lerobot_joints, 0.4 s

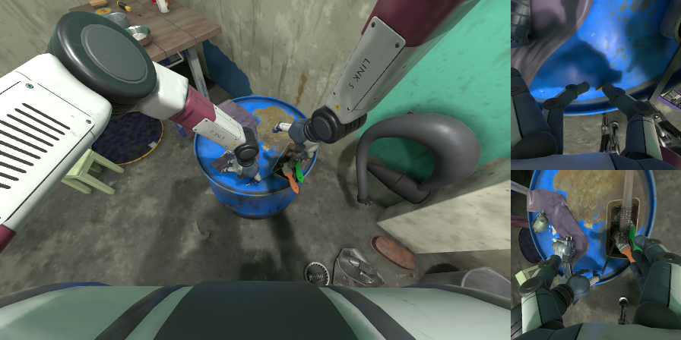R joints 168 -14 7 119 165 -20 -29, 672 -115 221, 46 16 -87, -41 -84 -36, 109, tips 0 -64 145, 23 63 147, 0 62 147, -23 62 147. L joints 129 -4 33 80 106 34 -43, 626 33 33, 0 0 -100, -47 -89 0, 18, tips 0 19 145, 23 -103 129, 0 -17 147, -23 -102 129. Torso joints 12. Camera 329 0 665, 47 0 -88, 1 -100 0
{"right_j1.pos": 168.0, "right_j2.pos": -14.3, "right_j3.pos": 6.6, "right_j4.pos": 119.1, "right_j5.pos": 164.9, "right_j6.pos": -20.2, "right_j7.pos": -28.5, "right_grip.pos": 86, "right_thumb_x.pos": 0.0, "right_thumb_y.pos": -64.1, "right_thumb_z.pos": 145.4, "right_index_x.pos": 23.0, "right_index_y.pos": 62.5, "right_index_z.pos": 147.0, "right_middle_x.pos": 0.0, "right_middle_y.pos": 62.5, "right_middle_z.pos": 147.0, "right_ring_x.pos": -23.0, "right_ring_y.pos": 62.5, "right_ring_z.pos": 147.0, "left_j1.pos": 129.2, "left_j2.pos": -3.7, "left_j3.pos": 32.6, "left_j4.pos": 80.4, "left_j5.pos": 106.3, "left_j6.pos": 34.2, "left_j7.pos": -42.9, "left_grip.pos": 15, "left_thumb_x.pos": 0.0, "left_thumb_y.pos": 18.9, "left_thumb_z.pos": 144.8, "left_index_x.pos": 23.0, "left_index_y.pos": -102.6, "left_index_z.pos": 129.2, "left_middle_x.pos": 0.0, "left_middle_y.pos": -17.1, "left_middle_z.pos": 146.6, "left_ring_x.pos": -23.0, "left_ring_y.pos": -102.0, "left_ring_z.pos": 129.1, "t1.pos": 11.6}

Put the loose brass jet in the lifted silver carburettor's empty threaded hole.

{"right_j1.pos": 168.0, "right_j2.pos": -14.3, "right_j3.pos": 6.6, "right_j4.pos": 119.1, "right_j5.pos": 164.9, "right_j6.pos": -20.2, "right_j7.pos": -28.5, "right_grip.pos": 87, "right_thumb_x.pos": 0.0, "right_thumb_y.pos": -64.4, "right_thumb_z.pos": 145.3, "right_index_x.pos": 23.0, "right_index_y.pos": 62.8, "right_index_z.pos": 146.9, "right_middle_x.pos": 0.0, "right_middle_y.pos": 62.8, "right_middle_z.pos": 146.9, "right_ring_x.pos": -23.0, "right_ring_y.pos": 62.8, "right_ring_z.pos": 146.9, "left_j1.pos": 128.5, "left_j2.pos": -2.6, "left_j3.pos": 34.5, "left_j4.pos": 81.3, "left_j5.pos": 103.4, "left_j6.pos": 35.8, "left_j7.pos": -58.9, "left_grip.pos": 15, "left_thumb_x.pos": 0.0, "left_thumb_y.pos": 19.2, "left_thumb_z.pos": 144.8, "left_index_x.pos": 23.0, "left_index_y.pos": -103.1, "left_index_z.pos": 129.0, "left_middle_x.pos": 0.0, "left_middle_y.pos": -17.3, "left_middle_z.pos": 146.6, "left_ring_x.pos": -23.0, "left_ring_y.pos": -102.3, "left_ring_z.pos": 128.8, "t1.pos": 11.6}
